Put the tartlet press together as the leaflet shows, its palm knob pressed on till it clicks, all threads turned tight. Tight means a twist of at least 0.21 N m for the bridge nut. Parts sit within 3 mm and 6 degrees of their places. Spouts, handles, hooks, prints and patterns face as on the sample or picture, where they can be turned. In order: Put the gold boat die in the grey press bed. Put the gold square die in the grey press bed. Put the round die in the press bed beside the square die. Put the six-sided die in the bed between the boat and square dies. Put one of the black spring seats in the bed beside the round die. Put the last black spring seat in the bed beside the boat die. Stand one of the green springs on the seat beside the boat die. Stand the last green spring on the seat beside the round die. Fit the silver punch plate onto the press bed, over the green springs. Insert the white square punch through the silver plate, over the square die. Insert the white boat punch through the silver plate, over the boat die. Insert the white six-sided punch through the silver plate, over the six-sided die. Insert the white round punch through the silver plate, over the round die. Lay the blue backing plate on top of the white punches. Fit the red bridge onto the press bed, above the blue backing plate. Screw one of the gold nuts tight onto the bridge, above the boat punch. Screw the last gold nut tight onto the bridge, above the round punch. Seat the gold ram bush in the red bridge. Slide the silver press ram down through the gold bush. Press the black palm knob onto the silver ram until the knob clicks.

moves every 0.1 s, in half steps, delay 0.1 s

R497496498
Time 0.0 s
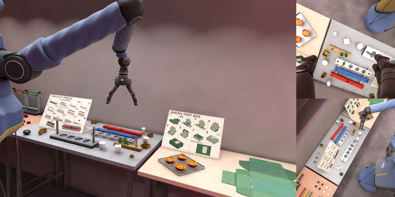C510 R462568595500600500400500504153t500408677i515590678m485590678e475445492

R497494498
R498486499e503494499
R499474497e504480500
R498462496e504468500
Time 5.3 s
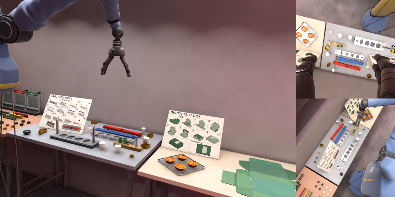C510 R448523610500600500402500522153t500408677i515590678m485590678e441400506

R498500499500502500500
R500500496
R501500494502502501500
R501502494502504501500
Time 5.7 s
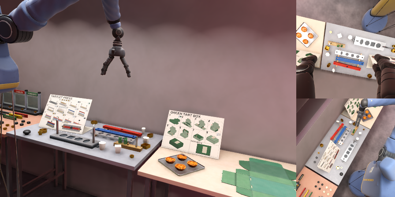C510 R448523610500600500403500523153t500408677i515590678m485590678e441400506

R501502494501504503500e511522490
R503502495502504504500
R504506493502506504500
R504506493501506503500e511522490
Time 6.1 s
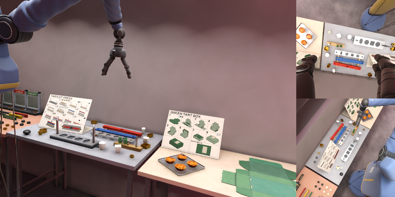C510 R449525609498600502403497526153t500408677i515590678m485590678e443403504

R504506493501506503500e512526488
R504510493502506504500e511528485
R504512493502506504500e511528485
R504512493502508504500e513530486
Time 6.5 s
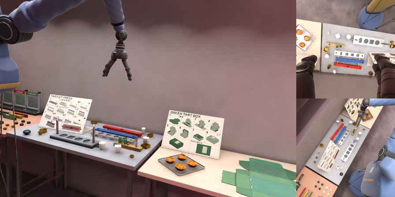C510 R451527608495600503405494530153t500408677i515590678m485590678e444408501

R506512494502508504500e512532484
R506514494502508504500e513534486
R504516493501508505500e513536486
R503516495503508506500e513538486
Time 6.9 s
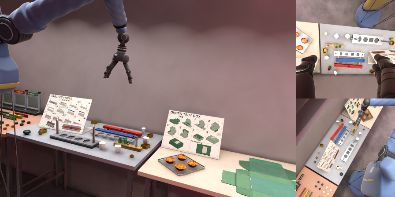C510 R453531606491599506407490536153t500408677i515590678m485590678e446414497

R502520497503508506500e513540489
R502520497501508505500e513540489
R501522498501508505500e514542492
R500524500502508508500e514544492
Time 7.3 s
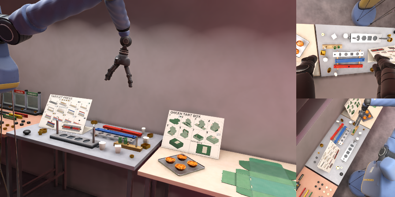C510 R454535606487599508410485541153t500408677i515590678m485590678e449422494

R500524500502508508500e513546494
R498526503502508508500e514548496
R497526505502508508500e514548499
R494528506500508507500e515548502
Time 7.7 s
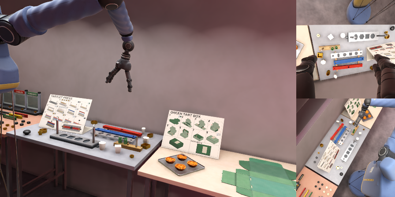C510 R455542607480597511415477547153t500408677i515590678m485590678e452432493

R492530509500508507500e514548504
R490530513502506508500e513548505
R490528513502506508500e513548510
R489530515500506507500e515552511
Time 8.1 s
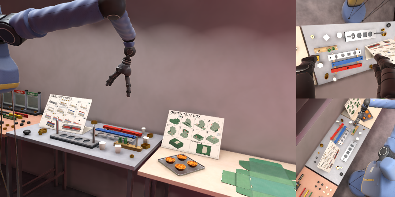C510 R454549609475596513418472551153t500408677i515590678m485590678e455442493

R487530518499506509500e515550518
R486530520499506509500e513546517
R484530523500504507500e512546519
R483528525500504507500e512546523
